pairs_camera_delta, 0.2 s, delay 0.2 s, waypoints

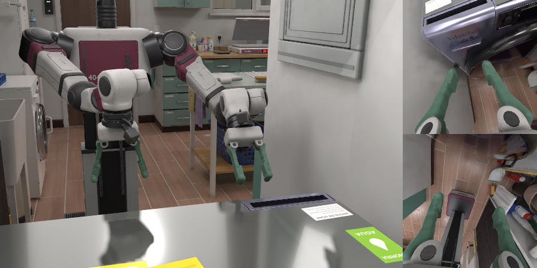R -189 93 1006, -1 96 27, -96 6 -27, 100. L 123 97 1013, 19 85 -48, -96 8 -25, 51. Camera 1362, 1 -96 -27

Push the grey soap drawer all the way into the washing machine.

R: position x=+0 y=+1 z=-1 rotation rx=+0.0 ry=+0.1 rz=+0.0 | L: position x=-3 y=-7 z=+10 rotation rx=+1.0 ry=+0.3 rz=+0.6 grip=+49
